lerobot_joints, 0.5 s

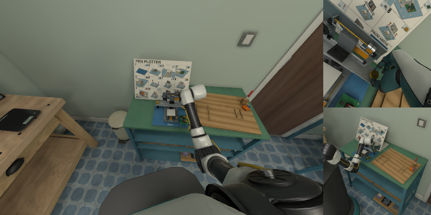R joints 23 12 94 2 -81 15, 549 -331 75, -1 0 -100, 96 -28 -1, 9, tips 13 31 124, 16 65 125, 6 45 80, -10 41 72, -21 39 64. Torso joints 358. Base. Head -15 48. Camera 82 -25 655, 62 -17 -76, -26 -97 1
{"j1.pos": 23.1, "j2.pos": 12.1, "j3.pos": 94.5, "j4.pos": 2.0, "j5.pos": -80.5, "j6.pos": 15.3, "grip.pos": 10, "thumb_x.pos": 13.4, "thumb_y.pos": 30.8, "thumb_z.pos": 124.2, "index_x.pos": 16.2, "index_y.pos": 64.7, "index_z.pos": 124.9, "middle_x.pos": 5.7, "middle_y.pos": 45.4, "middle_z.pos": 80.5, "ring_x.pos": -9.7, "ring_y.pos": 40.8, "ring_z.pos": 71.5, "little_x.pos": -21.5, "little_y.pos": 39.4, "little_z.pos": 64.3, "t1.pos": 357.8, "forward.pos": 0.0, "left.pos": 0.0, "turn_left.pos": 0.0, "pan.pos": -14.9, "tilt.pos": 48.0}

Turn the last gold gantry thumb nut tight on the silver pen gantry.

{"j1.pos": 23.1, "j2.pos": 12.0, "j3.pos": 94.4, "j4.pos": 1.9, "j5.pos": -80.5, "j6.pos": 15.3, "grip.pos": 16, "thumb_x.pos": 6.3, "thumb_y.pos": 28.0, "thumb_z.pos": 124.3, "index_x.pos": 23.2, "index_y.pos": 68.6, "index_z.pos": 124.9, "middle_x.pos": 5.7, "middle_y.pos": 45.4, "middle_z.pos": 80.5, "ring_x.pos": -9.7, "ring_y.pos": 40.9, "ring_z.pos": 70.8, "little_x.pos": -21.4, "little_y.pos": 39.4, "little_z.pos": 64.4, "t1.pos": 357.8, "forward.pos": 0.1, "left.pos": -0.1, "turn_left.pos": 0.0, "pan.pos": -14.9, "tilt.pos": 48.0}
